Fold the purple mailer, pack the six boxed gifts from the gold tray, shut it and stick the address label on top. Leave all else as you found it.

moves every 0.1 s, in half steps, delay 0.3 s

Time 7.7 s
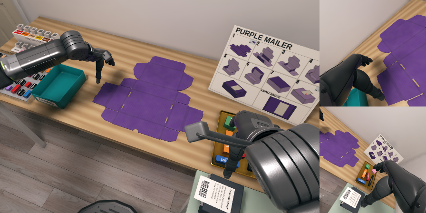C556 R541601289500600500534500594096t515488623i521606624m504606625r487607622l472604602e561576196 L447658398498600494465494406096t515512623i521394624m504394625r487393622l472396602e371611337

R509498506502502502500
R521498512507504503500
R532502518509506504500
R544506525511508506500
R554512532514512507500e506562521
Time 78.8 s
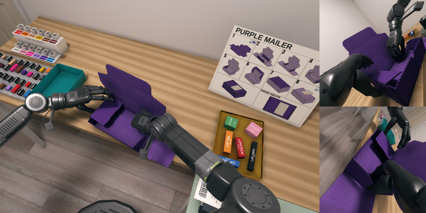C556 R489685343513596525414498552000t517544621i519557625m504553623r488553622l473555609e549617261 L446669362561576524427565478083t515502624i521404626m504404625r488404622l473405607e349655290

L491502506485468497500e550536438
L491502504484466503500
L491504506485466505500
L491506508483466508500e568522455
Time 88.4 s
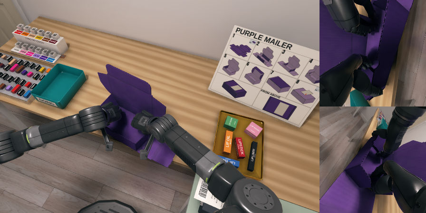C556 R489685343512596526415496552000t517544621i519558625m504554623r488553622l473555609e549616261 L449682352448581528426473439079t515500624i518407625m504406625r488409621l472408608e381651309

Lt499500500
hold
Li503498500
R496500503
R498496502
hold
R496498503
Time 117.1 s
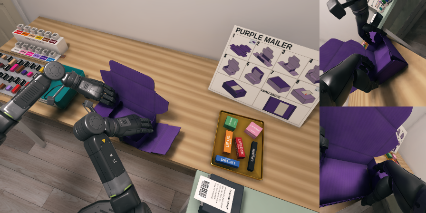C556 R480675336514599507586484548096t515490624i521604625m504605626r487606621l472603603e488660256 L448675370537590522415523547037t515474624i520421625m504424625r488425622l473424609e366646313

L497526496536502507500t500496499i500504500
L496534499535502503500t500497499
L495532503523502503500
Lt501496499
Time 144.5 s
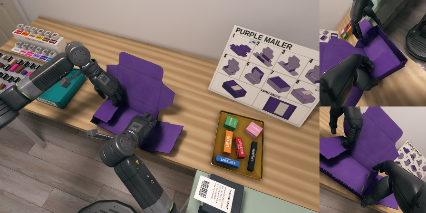C556 R486670332508598520537478590096t515487623i521602626m504607626r487607621l473601604e519656243 L451667369486598517412480542030t515470624i521423625m504427625r488429622l472427609e380630328

L502508500502500502500i500497501
L498508500496500491500
L494508501489500478500l500501500
L494510501488500474500i500496501
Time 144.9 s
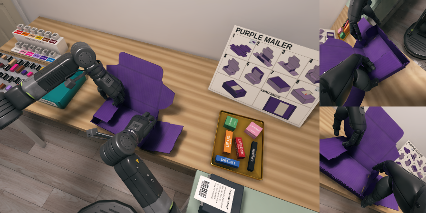C556 R485670333508598520537479590096t515487623i521602626m504607626r487607621l473601604e519656244 L453667368481597518413475543027t515471624i521429624m504428625r488430622l472428609e383630328

L494514501489500478500
L494518501492500483500
L494522501495498487500m500501500
L494522501t500497500
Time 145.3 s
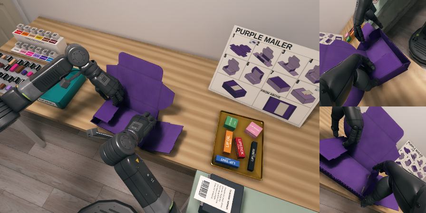C556 R485670333508598520537479590096t515487623i521602626m504607626r487607621l473601604e519656244 L453668369496599512411491544027t515471624i521429625m504428625r488430622l472429609e380632327

L496522501498500498500
hold
Lr500501500
hold
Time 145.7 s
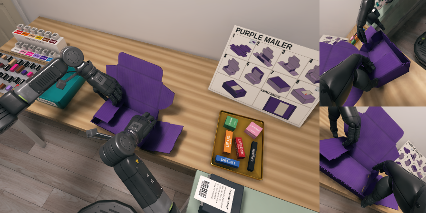C556 R485670333508598520537478590096t515487623i521602626m504607626r487607621l473601604e519656244 L452669369505600509410500543026t515470623i521428625m504429625r488430622l472429609e378634325

hold
R502500500
R504500497
hold
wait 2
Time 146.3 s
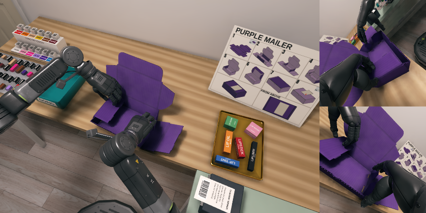C556 R485670332508598520537478590096t515487623i521602626m504607626r487607621l473601604e520656244 L452669369505600508410501544026t515469623i521427625m504429625r488431622l472429609e378634325

R508504517496500503500 L496524501494500491500
R514506530493502504500 L495526503490500480500
R515506532491502504500 L496526503490500484500
R512506528493504504500
R504508518493508504500t501504502 Li500502500
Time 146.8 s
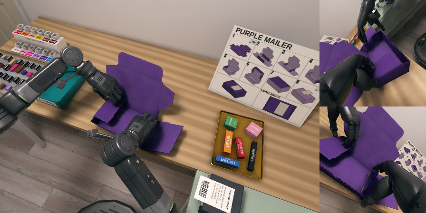C556 R486670333508598519537479591096t515487623i521602626m504607626r487607621l473601604e520656244 L452669369508599507410504544026t515469623i521426625m504429625r488431622l472429609e377635325

R496508511495516503500
R489506508498522500500t502508503
R486504509500526500500t504510504
R484506510500526500500t505511505
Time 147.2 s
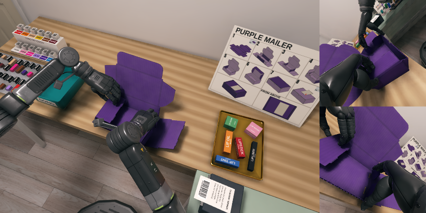C556 R488672338505599512540487590096t513482621i521602626m504607626r487607621l473601604e518655249 L452670370516599503411513543028t515470624i521424625m504429625r488431622l472429609e376636324

R484506510502524500500t507512505
R484508510502524500500t508512505
R486508511500524500500t510513505
R486508509500522500500t509511504
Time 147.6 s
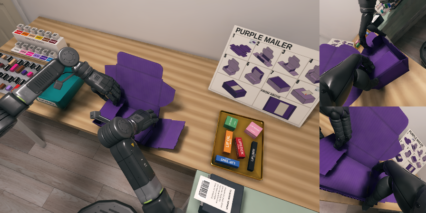C556 R485673339506599509555489583096t510483621i521602626m504607626r487607621l473601604e510657253 L452670369516599503411513543029t515470624i521424625m504429625r488431622l472429609e376636324

R486510509500520500500t511512504
R489514506500514500500e482498512
R495516507500508500500t512509503
R501514506
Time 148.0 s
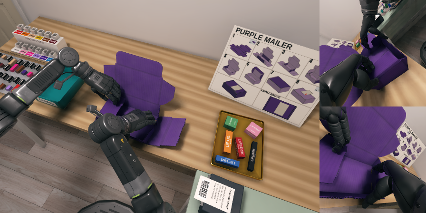C556 R482674340507599508567489573096t512487622i521602626m504607626r487607621l473601604e503657257 L452670370516599503411513543029t515470624i520424625m504429625r488431622l472429609e376636324

Rt513508503
R501510506502504498500t513508503
hold
Rt513511504
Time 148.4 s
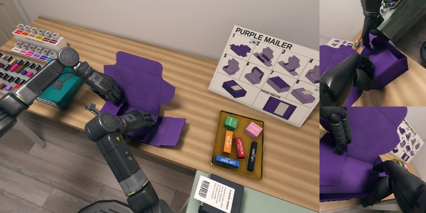C556 R481676340507600507571491570096t512488623i521602626m504607626r487607621l473601604e501657258 L452670370516599503411513543029t515470624i520424625m504429625r488431622l472429609e376636324

hold
hold
R501504504
R501500504t507507502 L499516496498500502500
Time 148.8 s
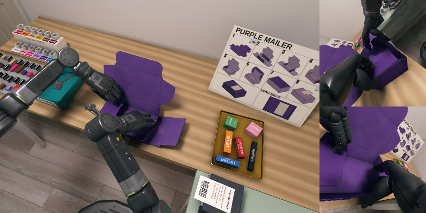C556 R480676340507600507571490569096t514486622i521602626m504607626r487607621l473602604e501657258 L452670369516599503411513543029t515470624i520424625m504429625r488431622l472429609e376636324

R501484504t505506501 L498514498496492491500
R501466506t504505501 L494508501492482479500
R505460505500498500500t501502500 L492504502490478473500
R511466502498490500500t500498500 L494500501491480469500
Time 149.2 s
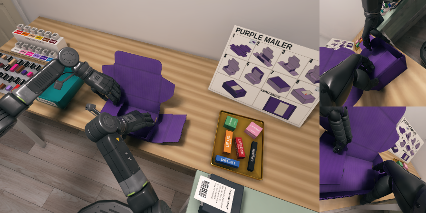C556 R481677340507599507572490569096t519491624i521602625m504607626r487607621l473602604e501657258 L452670370516599503410513543029t515470624i520424625m504429625r488431622l472429609e376636324

R518476500496480503500t496494499 L492502500495488466500l500501500
R523486503495474503500t493493498 L487506499499496465500
R526492505495470503500 L491506498501498477500t500498500m500501500
R526496507495468505500t495497499 Lt500502500l500499500
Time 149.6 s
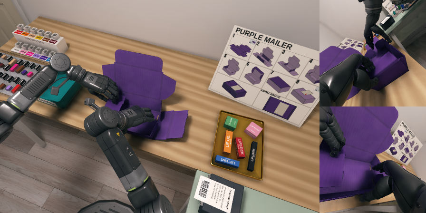C556 R482670342507600507570490571094t523495625i521602625m504607626r487607621l473602604e502656260 L451671370534594500410532529027t515469624i521426625m504428625r488431622l472429609e371642318

R528496506493468506500 Lt500507501i500505500m500504500l500499500
R528494506493468506500
R528494506495468505500e544482495 L500500498500500500500i500506500m500504500
R524496507495470503500 Li500507500m500504500
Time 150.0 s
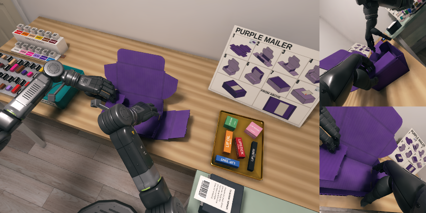C556 R486668343503600503553495585096t516489623i521602625m504607626r487607621l473602603e510654259 L450671370549587501416547527026t515468624i521426625m504428625r488431622l472429609e369646314

R515498505496482503500 Lt500501500i500507500
Li500507499
R500498498 Lm500502499
hold
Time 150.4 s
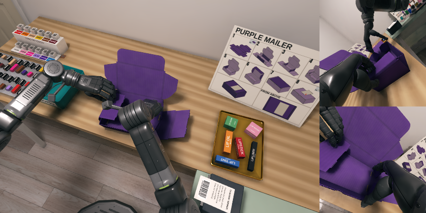C556 R492667345500600498531501595096t515488623i521602625m504607626r487607621l473602603e518651258 L451671370549587501416547527030t515474625i521429626m504431626r488431622l472429609e369646314

Li500506498m500501499
Li500507498
R499498496 Lm500499500
R497496495
Lm500498501
Li500507499
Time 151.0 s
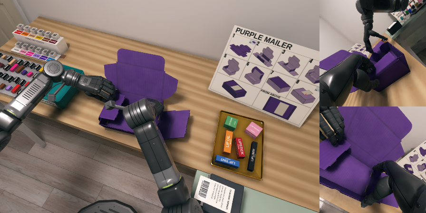C556 R493667345499600498529502596096t515488623i521602625m504607626r487607621l473602603e519650258 L451671370549587501416547527028t515475625i521430626m504433625r488431622l472429609e370646314

Li500508498
hold
R506498501502492500500
R519500502502478500500
R531502502502466500500
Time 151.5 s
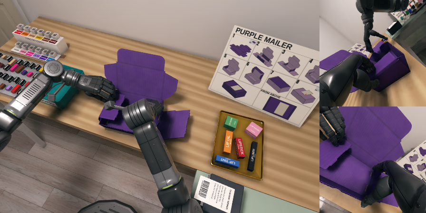C556 R492667345499600498529502596096t515488623i521602625m504607626r487607621l473602603e519650258 L451670370549587501416547527029t515475625i521431625m504432626r488431622l472429609e370646314

R533502503504462499500
R531502504504464499500
R525502503502470500500
R519506502500478500500
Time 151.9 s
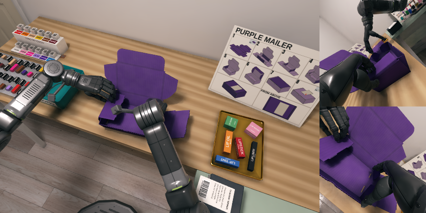C556 R497668345500600499511501599096t515488623i521602625m504607626r487607621l473602603e524649256 L451670370549587501416547527028t515475625i521432625m504432626r488431622l472429609e370646314

R508510500 Li500506499
R499510496500496500500
R494508491
R493508487
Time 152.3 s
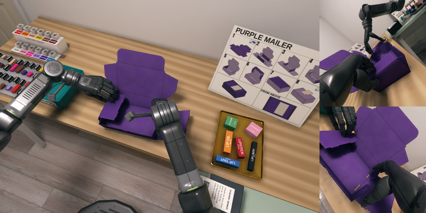C556 R502669346500600500491500600096t515488623i521602625m504607626r487607621l473602603e530646253 L451670370549587501416547527028t515475625i521432625m504432626r488431622l472429609e370646314

R493510485 Li500506499
R493512485500498500500
R493512485498494500500r501496501
R493514485498494500500r501496502 Li499505499
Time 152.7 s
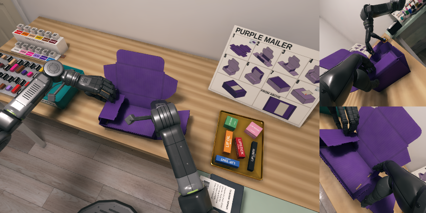C556 R501671345500600501490499600096t515488623i521602625m504607626r487609621l473602603e530647251 L451670370549587501416547527028t515475625i521432625m504432626r488431622l472429609e370646314

R493514487496494501500
R494518489r500497502
R494522493494498501500r499497501 Li500505499
R495524495492502502500
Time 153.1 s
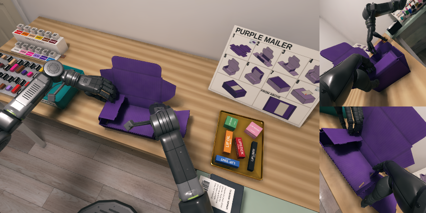C556 R500672342501600503487498599096t515487623i521602625m504607626r488607621l473602603e531648248 L451670370549587501416547527028t515475625i521432625m504432626r488431622l472429609e370646314

hold
Li501504499
hold
Rr498496501
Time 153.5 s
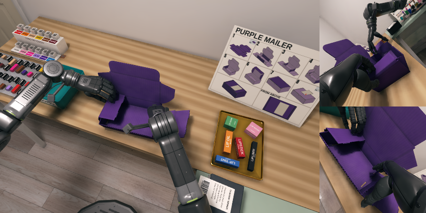C556 R499673341500600503486497599096t515488623i521602625m504607626r489608621l473602603e531648247 L450670370549587502416547527028t515475625i520432625m504432626r488431622l473429609e370646314

R498520498490508502500 L500504502498498500500i501504499
R490520502490522502500r498496502 L504504501497496496500e493502495
R483520508490534502500 L508502498499494494500
R482520510490538502500 L508502498499492494500i501502500
R484520510491540504500 L510502500497492495500i500500501
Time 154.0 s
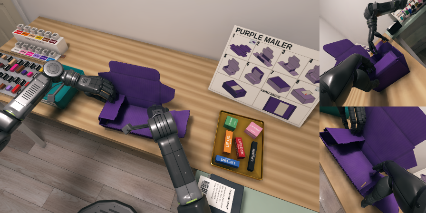C556 R498673341501600504488496599096t515488623i521602625m504607626r488608621l473602603e530649247 L450670370549587501416547526028t515475625i521432625m504432626r488431622l473429609e369646313

R484522510493540504500t501502501 Li500498501
R484522512493540504500
R484522513493540504500r500495502 Li500498500
R487522515495538503500t502503501r500494502e466502532 Li500498500
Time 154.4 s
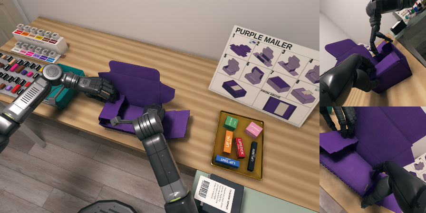C556 R494673343501600504514495599096t514486622i521602625m504607626r487608621l473602603e522653250 L452670369553585503417551521027t515475625i522436625m504432626r488431622l473429609e368648311

R487522515495538503500t502503501e481492535
R493520514495532505500t502503501r501492502e482492530 Lt501498500
R497520507495518505500e487496515
R502518500493506506500r501491503e493500504
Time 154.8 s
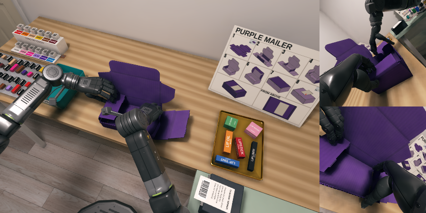C556 R491674346503600506541493591096t514487623i521602625m504607626r486609621l473603603e513655255 L452670369553585503417552521029t515476625i522433625m504432626r488431622l473429609e369648311

R504518499t503503501 L504500499
Rr500490503 Lt501498499i499499500
Rt504503502r500489503 Lt501497499
hold
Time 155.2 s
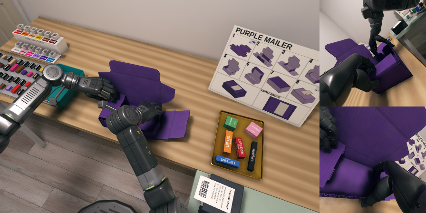C556 R489674348505600507554492584096t514487623i521602625m504607626r487610621l473603603e511653259 L452670370553585503417552521029t515476625i522432625m504432626r488431622l473429609e369648311

Lt502497500
Rt504505502r501488503
R502518498 L502500500500500502500
R502516498r501487503 L506502499506498511500
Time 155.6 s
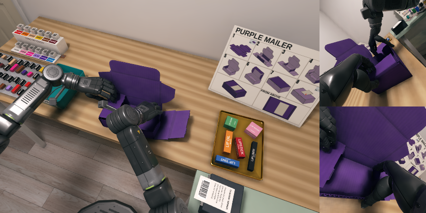C556 R490674348505600507553492584096t514486622i521602625m504607626r487609621l472603603e511653259 L452670369553585503417552521030t514476624i521431625m504432626r488431622l472429609e369648311

R502514498t503505502 L510504498515498523500
Rr500486504 L510506498518498529500
Rt503506502 L510508498519498531500t502497499
R502514498r500486504 L510512498521496530500i501501500
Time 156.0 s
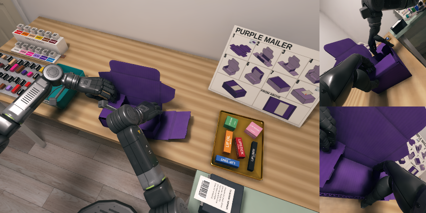C556 R490674348505600506553492584096t515487623i521602625m504607626r488609621l472603603e511653259 L452671369552585503416550521029t514475624i521431625m504432626r488431622l472429609e368648311

Rr500485504 L510514498524496526500
L509522496526498519500
Rr500484503 L507530496532498514500
L506534499535498509500t500499500
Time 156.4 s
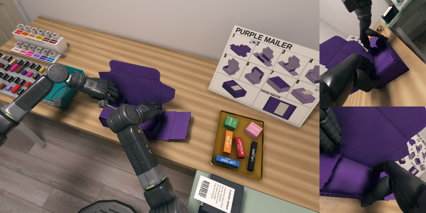C556 R490674348505600506553492584096t516488623i521602625m504607626r488609621l472603603e511653259 L453672369530594518406525525028t516474624i521431625m504432626r488431622l472429609e367646314

L502534500534498505500
Rr499484503 L500534500533500503500
Rt502504501 L500534500535502503500t500499501
Rt501504501 L500524502525502503500t499500501
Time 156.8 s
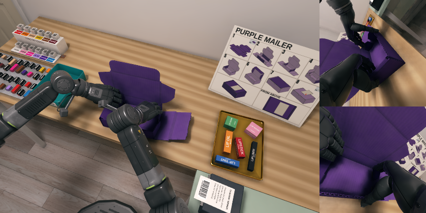C556 R490674348505600506553492584096t516488623i521603625m504607626r488608621l472603603e511653259 L454677369519590539404509527028t516474624i521431625m504432626r488431622l472429609e365648311

Rr500494502
Rt499499500r500509499 Lt499500500i499502500
Rr500513498
Rt499498499
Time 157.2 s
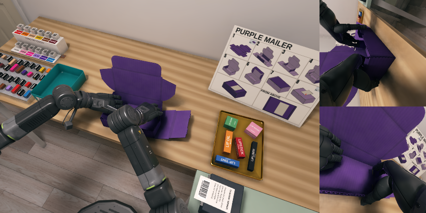C556 R490676348504600504554494584096t517491624i521603625m504607626r487594624l472603603e511654259 L454683370517579559404500528028t516474625i521431625m504432626r488431622l472429609e362651305

Rt499499499r500505498
Rt499498499 L500498498
L499496496t500499499
L499496494
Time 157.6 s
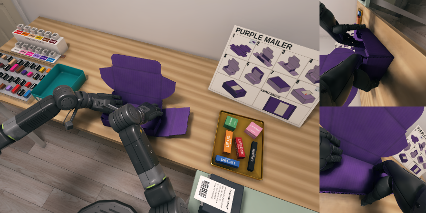C556 R490676348502600503554496584096t516490624i521603625m504607626r487605623l472603603e511654259 L454683370517579559404500528029t515475625i521431626m504432626r488431622l472429609e362651305

Li501502499
hold
hold
R500498498
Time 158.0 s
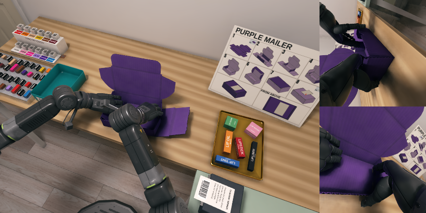C556 R490676348502600503554496584096t515488623i521603625m504607626r487606621l472603603e511653259 L454683370517579559404500528029t515476624i520431626m504432626r488431622l472429609e362651305

Lt499498500
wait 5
Li499502500
hold
hold
Lt499497500
hold
Lt499497499
hold
Li501502500
hold
hold
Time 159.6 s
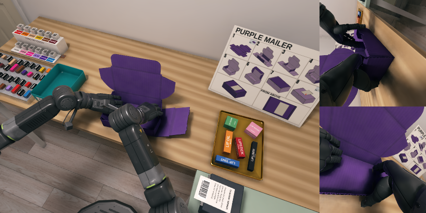C556 R490676348502600503554496584096t515488623i521604625m504607626r487606621l472603603e511653259 L454683370517579559404500528029t515475625i520431626m504432626r488431622l472429609e362652305

Li500502499
hold
hold
Lt500498500
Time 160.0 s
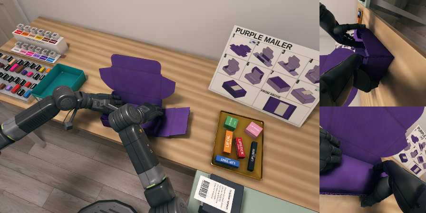C556 R490676348502600503554496584096t515488623i521604625m504607626r487606621l472603603e511653259 L454683370517579559404500528028t515475624i521432626m504432626r488431622l472429609e362652305

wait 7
Lt500498500
hold
hold
Li499501500
hold
hold
Lt500498499i500502500
hold
